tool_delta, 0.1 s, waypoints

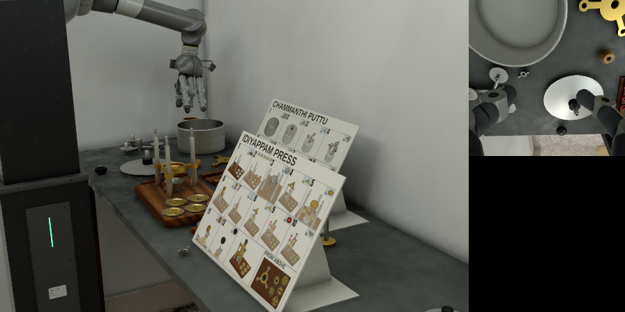R -190 465 2217, -16 98 -7, 37 -1 -93, 74, tips 0 -50 176, 30 123 159, 0 48 178, -30 124 157. Base. Camera 1437, -1 29 96, 100 3 0

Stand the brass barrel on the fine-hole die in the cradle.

R511474504504498520499t500501500i500503498m500499501r500500500 B500500500
